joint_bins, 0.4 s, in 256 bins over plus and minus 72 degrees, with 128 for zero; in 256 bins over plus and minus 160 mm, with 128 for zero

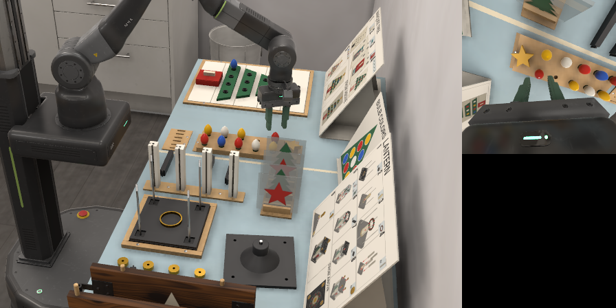R joints -7 50 70 0 60 72, 647 4 80, 0 0 -100, -91 -42 0, 36. Torso joints 433. Base. Camera 760 -1529 1041, -13 81 -57, 98 17 2

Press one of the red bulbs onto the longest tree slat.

128 129 129 128 126 128 82 128 128 128 128
